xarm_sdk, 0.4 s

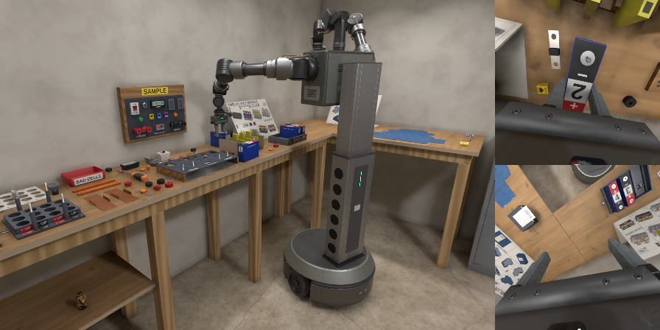R 535 -306 1333, 0 0 -100, 0 100 0, 110. L 542 476 933, -1 0 -100, -29 96 0, 40. Base. Camera -1148 1289 1321, 82 -49 -30, -52 -86 0
right.set_servo_cartesian([535.0, -305.9, 1332.6, -179.9, -0.1, 180.0])
right.set_gripper_position(850)
left.set_servo_cartesian([542.4, 475.5, 933.4, 179.9, -0.5, -163.2])
left.set_gripper_position(307)
base.move(0.0, 0.0, 0.0)

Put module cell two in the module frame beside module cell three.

right.set_servo_cartesian([534.6, -306.5, 1332.8, -180.0, 0.0, 180.0])
left.set_servo_cartesian([542.0, 472.3, 1039.0, 180.1, -0.2, -164.7])
left.set_gripper_position(230)
